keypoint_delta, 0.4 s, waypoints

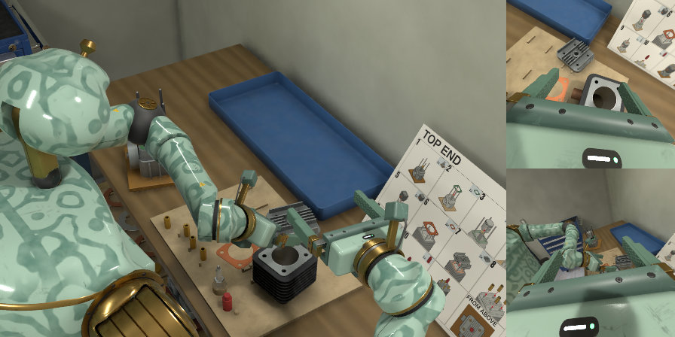R 110 720 770, -44 7 90, 90 9 43, 110. L 33 956 971, 49 65 58, 76 0 -65, 110. Base. Camera 1109, 0 64 77, 100 1 0

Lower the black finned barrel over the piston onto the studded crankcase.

R500500500 L519509473510496472524498500 B500500500
